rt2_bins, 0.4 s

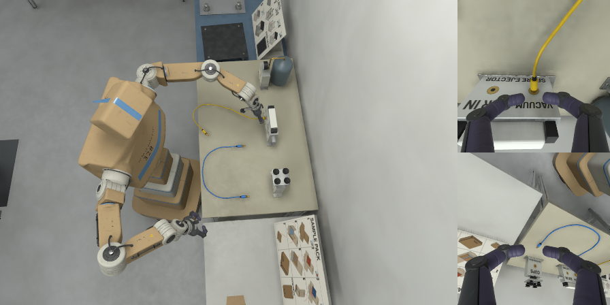R 399 -310 194, 34 29 -89, -65 76 0, 26, tips 0 -21 130, 0 21 131. L 591 354 97, 32 12 -94, -34 94 1, 26, tips 0 22 130, 0 -21 131. Base. Camera 536 -451 1642, -5 33 -94, 98 19 1

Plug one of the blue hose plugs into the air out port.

0 128 128 128 128 128 128 204 128 128 128 128 128 128 113 114 145 128 124 125 201 128 128 128 128 128 128 128 128 128
